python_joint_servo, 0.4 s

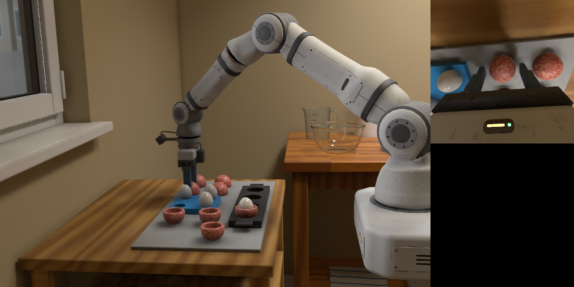R joints 29 51 79 0 49 -29, 626 -307 31, 1 0 -100, 2 -100 0, 68. Torso joints 556. Base. Camera 266 1190 440, 18 -97 -18, -98 -18 -4
arm.servo_j([0.498, 0.898, 1.381, 0.002, 0.856, -0.515])
arm.gripper.move(0.068)
torso.move(0.556)
base.move(0.000, 0.000, 0.000)

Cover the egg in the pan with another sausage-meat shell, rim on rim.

arm.servo_j([0.498, 0.905, 1.380, 0.002, 0.849, -0.515])
